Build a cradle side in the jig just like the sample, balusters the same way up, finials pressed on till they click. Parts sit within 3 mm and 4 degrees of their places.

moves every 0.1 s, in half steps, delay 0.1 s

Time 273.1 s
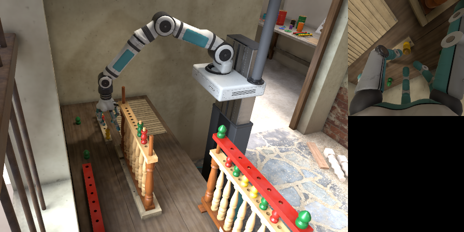C532 R427716578500600500408500462038t500473646i613463629m516522646r484522647l389464631e497581595

R498540499
R500542500
R502540501
R501532503
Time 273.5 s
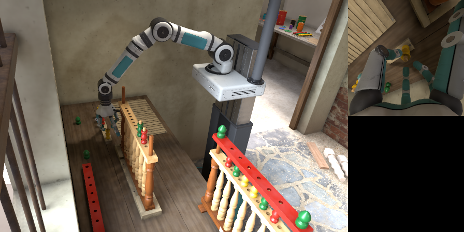C532 R426725577500600500408500462038t500473646i613463629m516522646r484522647l389464631e495588594

R501526503
R501518503
R502510501
hold
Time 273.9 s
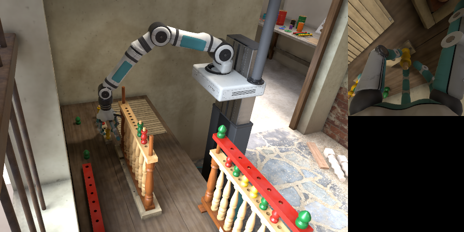C532 R426731577500600500408500462038t500473646i613463629m516522646r484522647l389464631e493593594

R502500501
Rt500501501m500499501r501498500l498499498
Rt500504501m498496501r503495500
Rt500508500m495494500r505493500
Rt500510500m494492500r507491500
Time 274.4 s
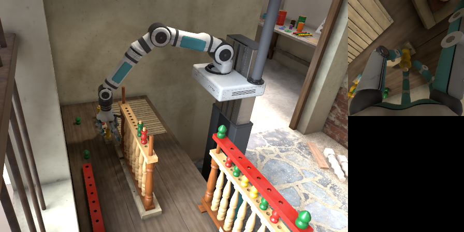C532 R426732577500600500408500462035t500474647i613463629m515521647r485521647l389464631e493593594

Rt500506499m496495499r504495499
Rt500506499m496495499r504495499
Rt500507497i499501501m496495497r504495497l499500499
Rt500514492i496502504m492490493r508489493l502501501
